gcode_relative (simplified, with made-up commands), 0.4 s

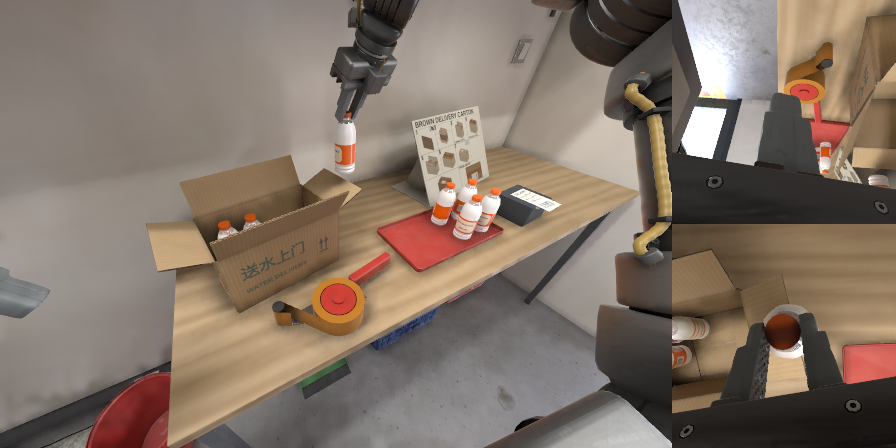R 645 -207 349, 47 16 -87, 33 -95 0, 25. L 319 192 299, -1 -50 -87, 100 -1 -1, 0. Base. Head -17 38. Camera 133 -25 466, 76 -23 -61, -30 -96 0

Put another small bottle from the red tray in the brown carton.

T1 G91 G1 X-38.5 Y107.9 Z-1.6 A0.0 B0.0 C0.0 S0.0
